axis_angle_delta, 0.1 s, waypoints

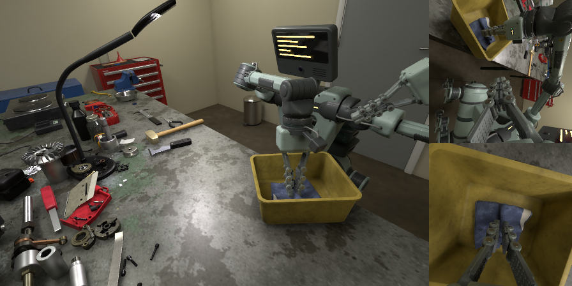R 540 258 930, 12 15 -98, 79 -62 0, 6. L 346 293 1077, 40 -65 -64, 34 -55 76, 0. Camera 928 491 1316, -49 -72 -49, -80 60 -8

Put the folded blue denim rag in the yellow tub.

right position: 0.0 0.0 0.0; rotation: 0.14 -0.77 -0.62 0.6; gripper: 4.0
left position: 0.0 0.0 0.0; rotation: 0.87 -0.37 0.34 0.4; gripper: 0.0
